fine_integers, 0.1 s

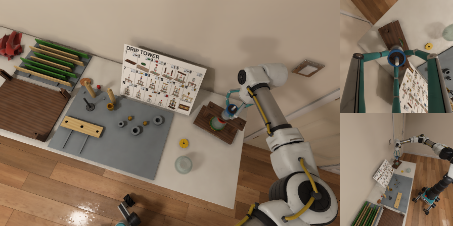R 159 -870 234, 1 0 -100, 62 79 1, 49, tips 0 -30 198, 27 16 199, -28 15 199. Base. Camera 171 -365 1001, 20 -33 -92, -68 -72 10
15935,-87016,23446,10194,29602,36,4936,0,-2987,19841,2741,1561,19879,-2787,1538,19858,0,0,0

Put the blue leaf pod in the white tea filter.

15900,-86991,23316,10205,29616,78,5049,0,-3089,19841,2846,1615,19879,-2895,1542,19857,10,4,-1
